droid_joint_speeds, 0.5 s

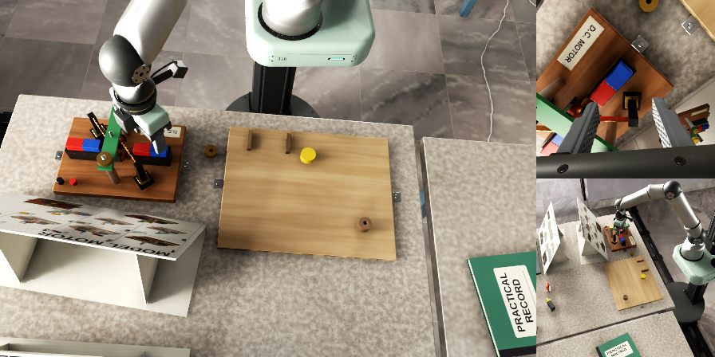R joints 27 26 -15 103 8 52 3, 435 -316 136, 0 -1 -100, 75 66 0, 55. Torso joints 486. Base. Camera 911 -157 923, -43 8 -90, 5 100 6

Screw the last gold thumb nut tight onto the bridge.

[0.22, -0.12, 0.39, 0.25, -0.21, -0.17, -1.49, 0.50, 0.000, 0.000, 0.000, 0.000]
